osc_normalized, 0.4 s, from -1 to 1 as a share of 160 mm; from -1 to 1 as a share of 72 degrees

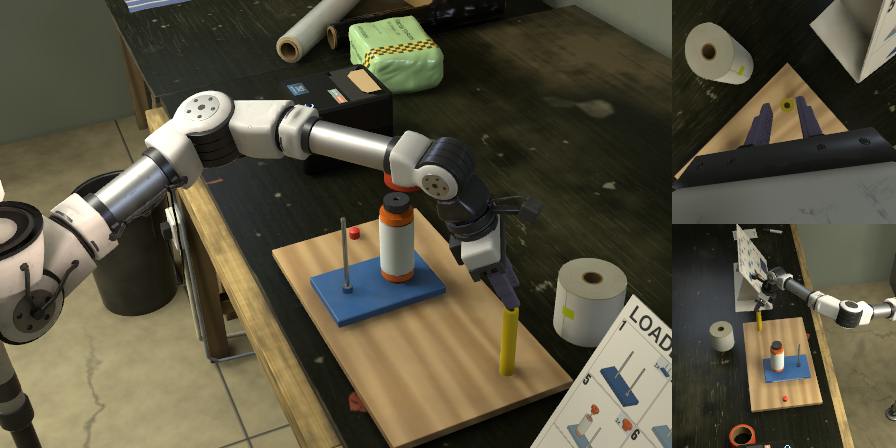R 918 -2 177, 41 -9 -91, -25 -97 -2, 34. Camera 605 -952 995, 6 82 -57, 99 -11 -6

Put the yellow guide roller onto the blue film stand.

[0.001, -0.013, -0.130, 0.000, 0.000, 0.000, 0.38]
